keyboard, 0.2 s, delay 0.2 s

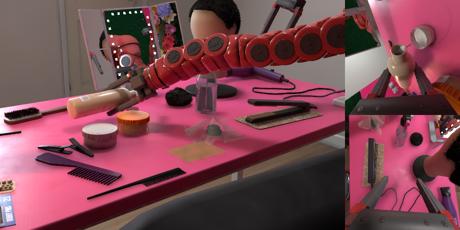R 321 147 1305, -42 90 -9, -48 -14 87, 80. L -176 309 1093, -86 50 14, 40 81 -43, 53. Camera 1111, 0 30 95, 100 -2 0

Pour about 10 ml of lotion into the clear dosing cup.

L> d1 i1 l1 x10
